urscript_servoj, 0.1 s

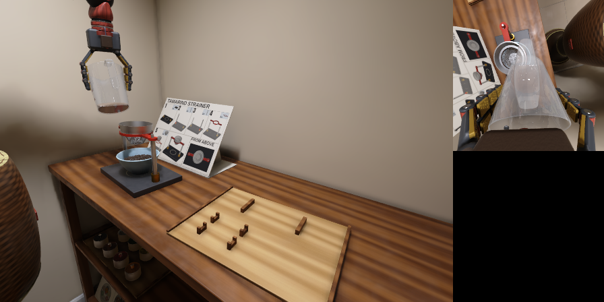R joints -7 -3 21 106 3 57 111, 493 67 328, -1 4 -100, -96 27 2, 113. Torso joints 293. Base. Camera 80 -757 384, 76 56 -32, 60 -80 3
servoj([-0.1175, -0.0535, 0.3596, 1.8435, 0.0496, 0.9895, 1.9325])
rq_move(37)
set_torso([0.293])
set_base([0.000, 0.000, 0.0000])

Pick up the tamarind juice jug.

servoj([-0.0994, -0.0291, 0.3496, 1.8197, -0.1058, 1.0576, 2.0324])
rq_move(55)
set_base([0.000, 0.000, 0.0003])
